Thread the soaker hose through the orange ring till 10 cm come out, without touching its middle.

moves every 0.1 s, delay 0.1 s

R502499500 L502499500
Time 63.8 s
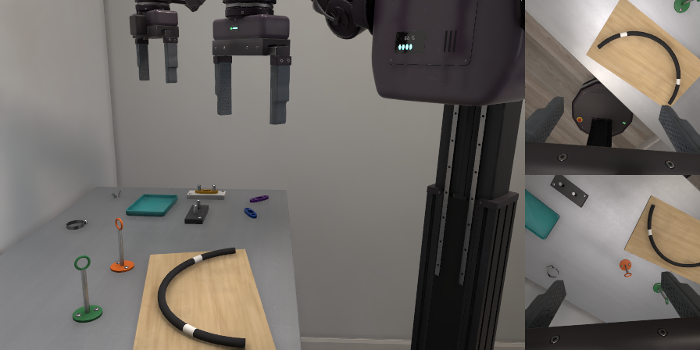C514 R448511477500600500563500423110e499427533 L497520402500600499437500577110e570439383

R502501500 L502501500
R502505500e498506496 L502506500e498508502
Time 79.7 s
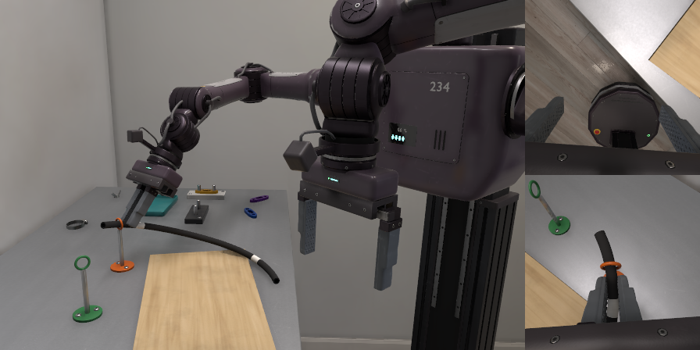C514 R435580455459576450423500563011e495516557 L527562374500600499437500577110e600475363

hold
hold
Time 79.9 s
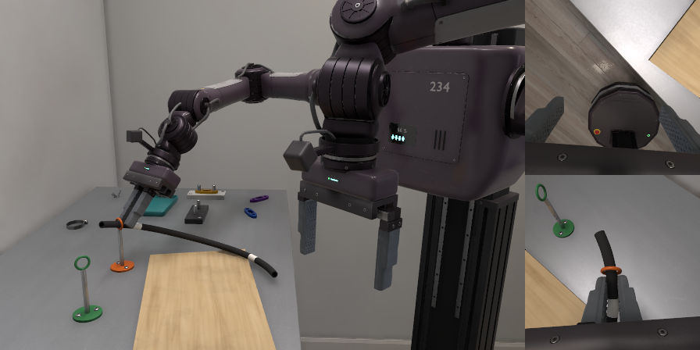C514 R434580454459574446420500561011e496516558 L527562374500600500437500577110e600475363

hold
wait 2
R501498498
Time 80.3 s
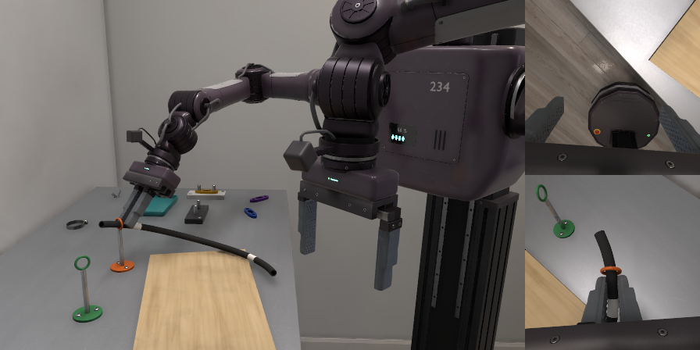C514 R434580454459574446420500561011e496516558 L527562374500600500437500577110e600475363

hold
hold
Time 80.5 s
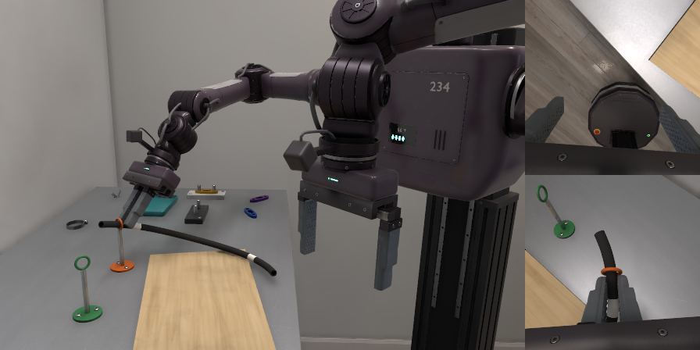C514 R434580454459574446420500560011e496516558 L527562374500600499437500577110e600475363

hold
R502498500500500500540
hold
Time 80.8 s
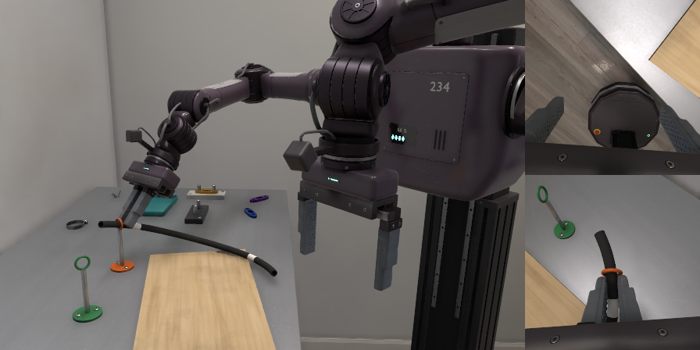C514 R434580454459574446420500561011e496516558 L527562374500600500437500577110e600475363

hold
hold
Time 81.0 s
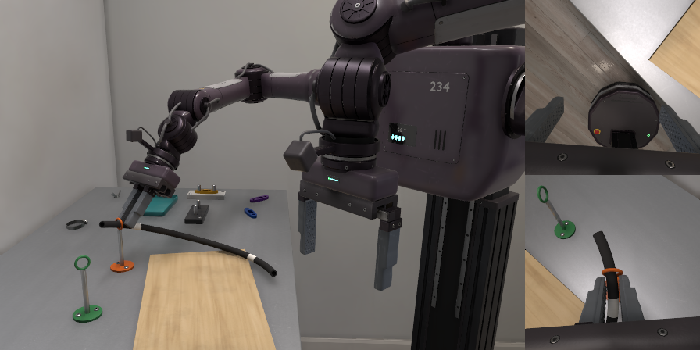C514 R434580454459574446420500560021e496516558 L527562374500600499437500577110e600475363

hold
hold
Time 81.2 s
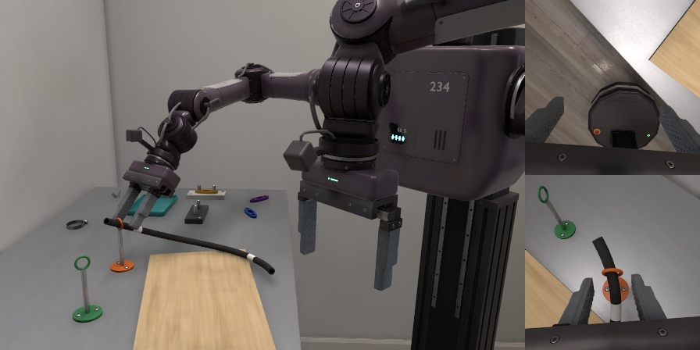C514 R434580454459574446420500560043e496516558 L527562374500600499437500577110e600475363

hold
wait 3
R499499497502497500500
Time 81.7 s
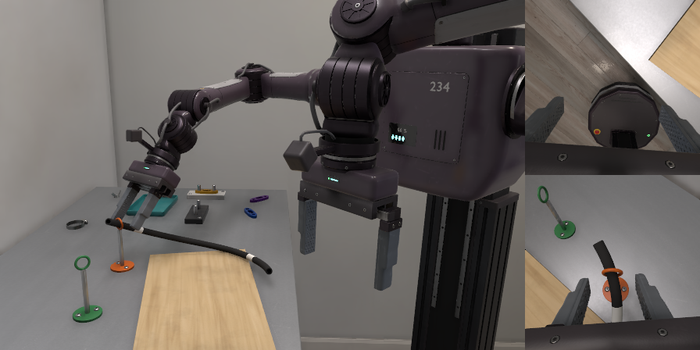C514 R434580454459574446420500560051e496516558 L527562374500600499437500577110e600475363

R498498494503494499500
R497496491504492497500
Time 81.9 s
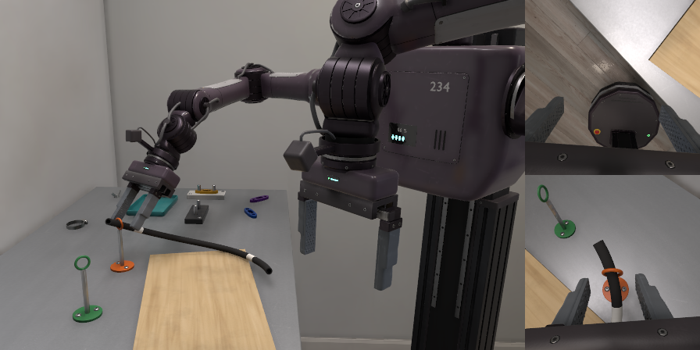C514 R434580453460574446420500560051e495516557 L527562374500600499437500577110e600475363

R497496491505491497500
R496496490505491497500
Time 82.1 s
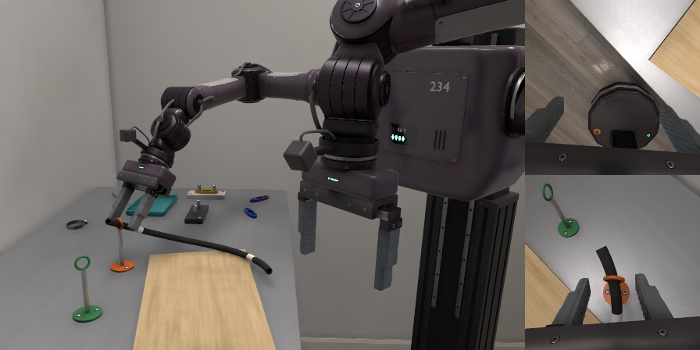C514 R433579451465577446416500554051e493516554 L527562374500600499437500577110e600475363

R496496490505491497500
R498496491505491498500
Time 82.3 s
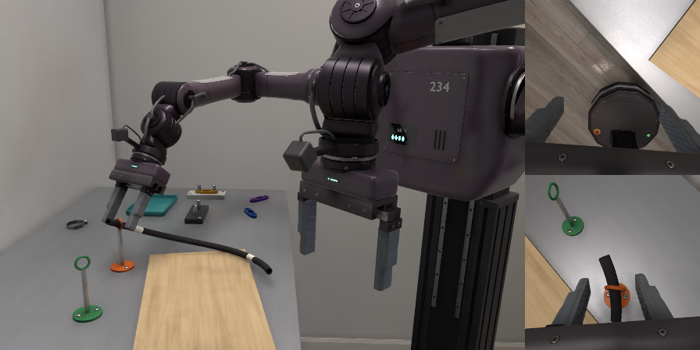C514 R432579449471580447412500548051e490515550 L527562374500600499437501577110e600475363

R499496491505492498500
R500496492504494498500
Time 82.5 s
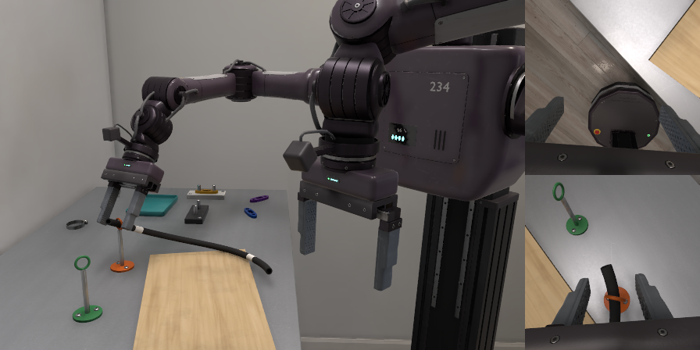C514 R431578447475581448410500543051e488514546 L527562374500600499437501577110e600475363

R500497494503496499500
R501498497
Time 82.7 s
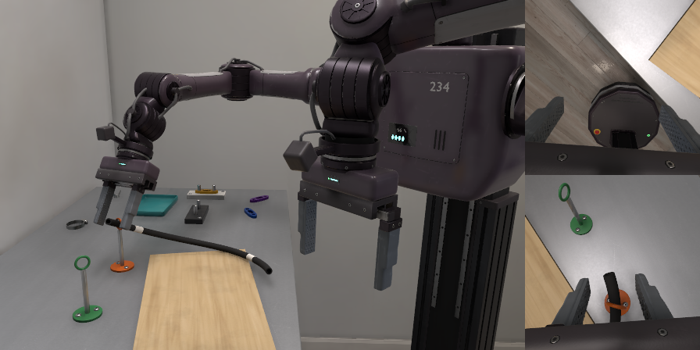C514 R430577445479584449407500538051e486513543 L527562374500600499437501577110e600475363

R502499499500499500500
hold
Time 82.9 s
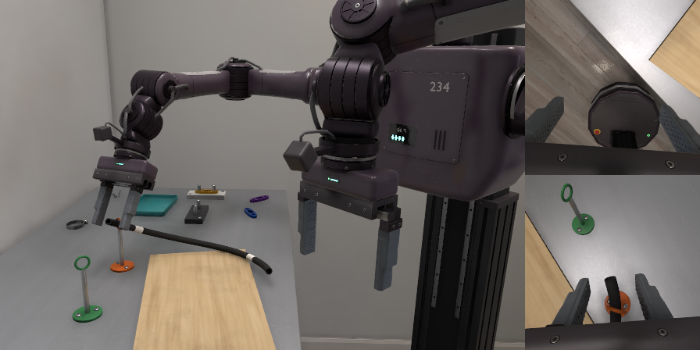C514 R430577444481585451407500536051e485513541 L527562374500600500437500577110e600475363

R501499501500500500493
hold
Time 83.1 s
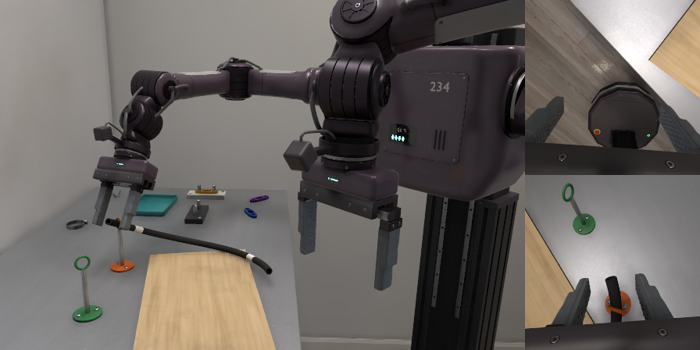C514 R430577444481585450406500535051e485513541 L527562374500600499437500577110e600475363

hold
hold
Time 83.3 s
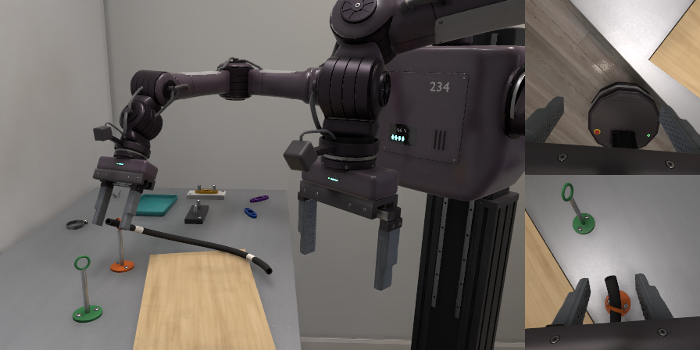C514 R430577445481585450406500535051e485513541 L527562374500600499437500577110e600475363

hold
R501499500500500500493
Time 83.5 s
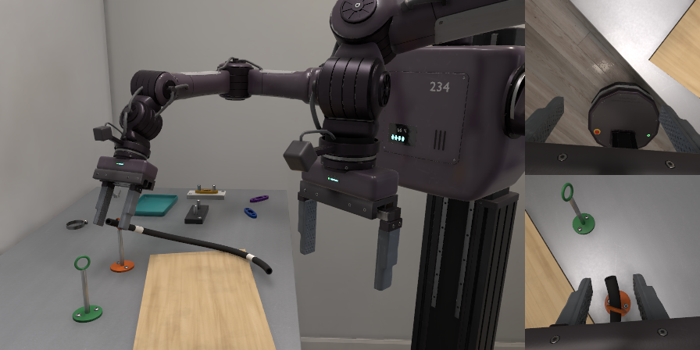C514 R430577444481585450406500535044e485513541 L527562374500600500437500577110e600475363

hold
R502499500500500500493
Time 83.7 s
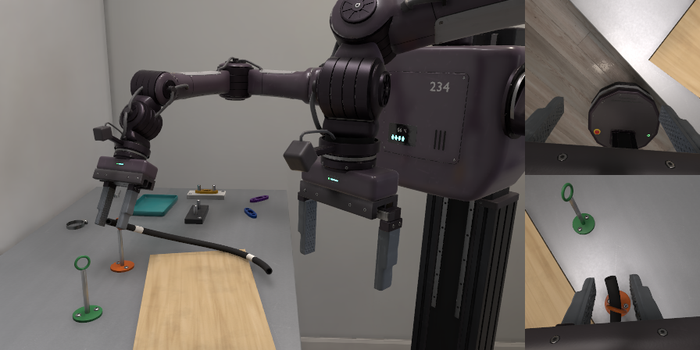C514 R430577444481585450406500535038e485513541 L527562374500600499437500577110e600475363

hold
R501499500500500500493
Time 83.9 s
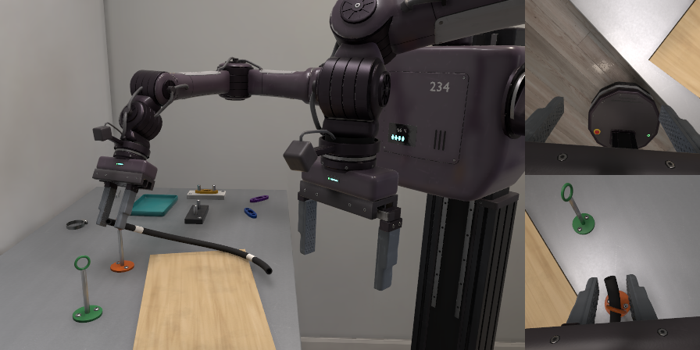C514 R430577444482585450406500535030e485513541 L527562374500600500437500577110e600475363

hold
R502499500500500501493
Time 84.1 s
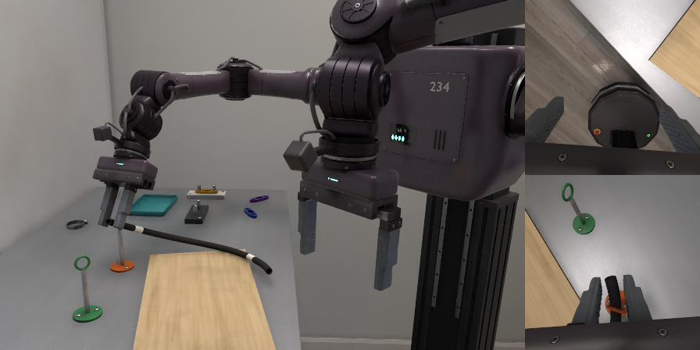C514 R430577444482585450406500535023e485513541 L527562374500600499437500577110e600475363

hold
R501498500500500500493
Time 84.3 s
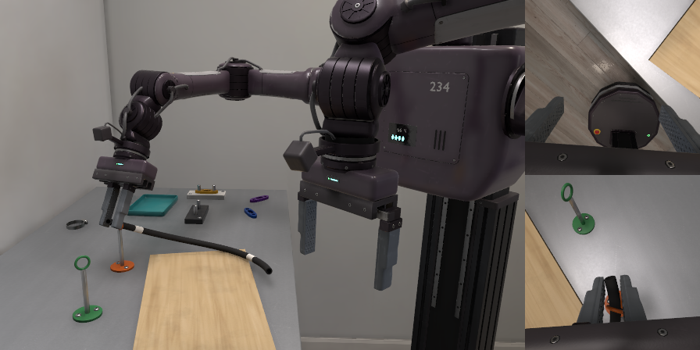C514 R430577444481585450406500535016e485513541 L527562374500600500437500577110e600475363

hold
R502499499500500500495
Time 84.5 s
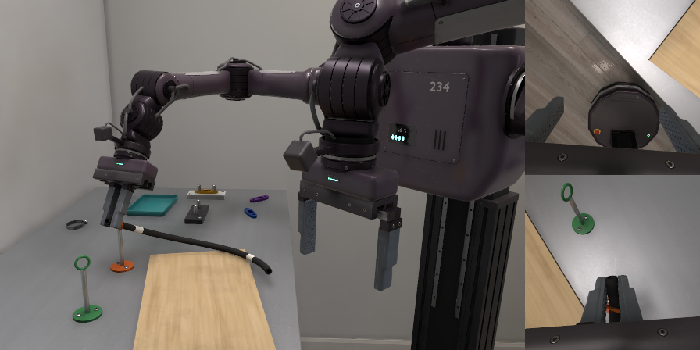C514 R430577445481585450406500535012e485513541 L527562374500600499437500577110e600475363

hold
hold
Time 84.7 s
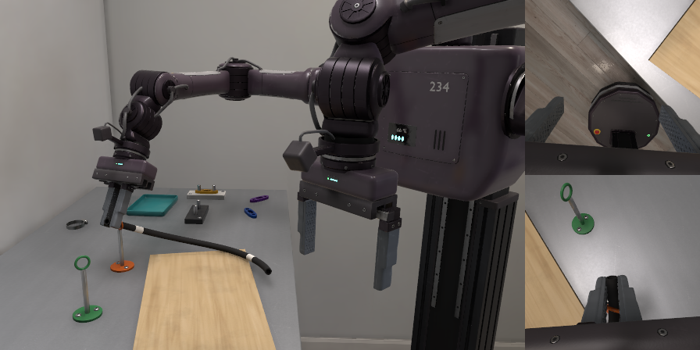C514 R430577445481585450406500535011e485513541 L527562374500600499437501577110e600475363

hold
hold
R498496490500498500500
